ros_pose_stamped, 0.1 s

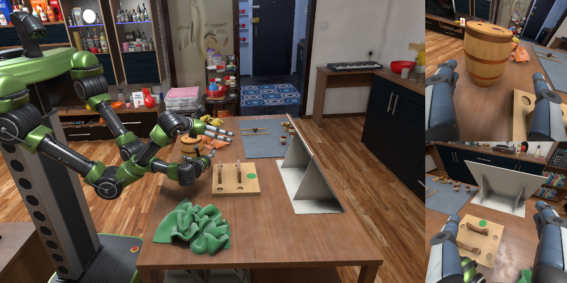R 747 38 1097, 84 39 -39, 48 -86 17, 126, tips 0 -75 146, 12 74 147, -12 74 147. L 601 177 909, -32 92 -22, 93 35 11, 126, tips 0 75 146, 12 -74 147, -12 -74 146. Base. Camera 924 -937 1552, -20 87 -44, 98 19 -6
right_pose: {position: {x: 0.7475, y: 0.0383, z: 1.0975}, orientation: {x: -0.794, y: -0.254, z: -0.548, w: 0.069}}
right_gripper: {position: 0.1261}
right_thumb: {thumb_x: 0.0000, thumb_y: -0.0746, thumb_z: 0.1457}
right_index: {index_x: 0.0115, index_y: 0.0740, index_z: 0.1465}
right_middle: {middle_x: -0.0115, middle_y: 0.0740, middle_z: 0.1467}
left_pose: {position: {x: 0.6007, y: 0.1768, z: 0.9095}, orientation: {x: -0.415, y: -0.661, z: -0.390, w: 0.489}}
left_gripper: {position: 0.1261}
left_thumb: {thumb_x: 0.0000, thumb_y: 0.0753, thumb_z: 0.1456}
left_index: {index_x: 0.0115, index_y: -0.0741, index_z: 0.1469}
left_middle: {middle_x: -0.0115, middle_y: -0.0741, middle_z: 0.1463}
base: {forward: 0.0000, left: 0.0000, turn_left: 0.000}

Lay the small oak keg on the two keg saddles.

right_pose: {position: {x: 0.7475, y: 0.0383, z: 1.0974}, orientation: {x: -0.794, y: -0.254, z: -0.548, w: 0.069}}
right_thumb: {thumb_x: 0.0000, thumb_y: -0.0744, thumb_z: 0.1460}
right_index: {index_x: 0.0115, index_y: 0.0739, index_z: 0.1466}
right_middle: {middle_x: -0.0115, middle_y: 0.0739, middle_z: 0.1468}
left_pose: {position: {x: 0.5918, y: 0.1915, z: 0.8980}, orientation: {x: -0.380, y: -0.680, z: -0.320, w: 0.539}}
left_middle: {middle_x: -0.0115, middle_y: -0.0742, middle_z: 0.1462}
base: {forward: 0.0000, left: 0.0001, turn_left: 0.000}
